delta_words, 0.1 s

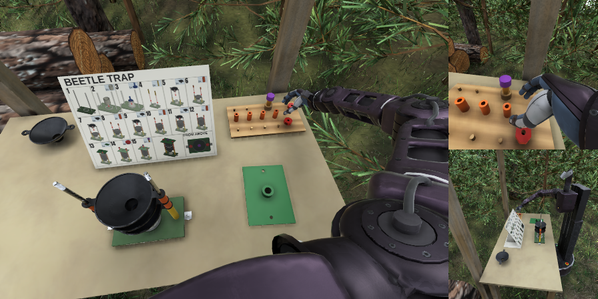R 231 560 555, -55 83 8, 14 0 99, 42, tips 13 12 105, 20 66 105, 5 67 105, -8 34 55, -18 33 50. Base. Camera 631, 0 84 54, 100 0 0

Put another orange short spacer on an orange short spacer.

R left 1 tipaway 0 close 1t500500500i500500500m500501500r500500500l500500500 B500500500
